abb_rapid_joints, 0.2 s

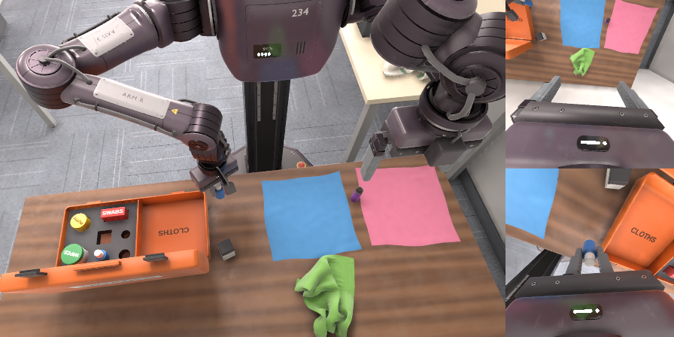R joints 101 53 -117 130 -72 -7 137, 340 -191 117, 0 0 -100, 48 -88 0, 27. L joints 148 -2 -145 63 -85 74 126, 537 117 493, 0 0 -100, 0 100 0, 110. Torso joints 765. Base. Camera 770 -135 939, -50 5 -86, 12 99 -2
T_ROB_R: MoveAbsJ [100.7,52.6,-116.8,130.2,-71.6,-6.7,136.6], vmax, fine, tool0;
T_ROB_R: g_MoveTo 27.1;
T_ROB_L: MoveAbsJ [148.1,-1.9,-145.5,63.2,-85.2,73.7,126.0], vmax, fine, tool0;
T_ROB_L: g_MoveTo 110.0;
Set_torso [764.8];
Set_base [0.0,0.0,0.0];

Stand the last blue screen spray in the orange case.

T_ROB_R: MoveAbsJ [101.5,59.5,-117.5,126.9,-72.4,-6.0,130.6], vmax, fine, tool0;
T_ROB_R: g_MoveTo 24.2;
T_ROB_L: MoveAbsJ [148.1,-1.9,-145.5,63.2,-85.2,73.8,126.0], vmax, fine, tool0;
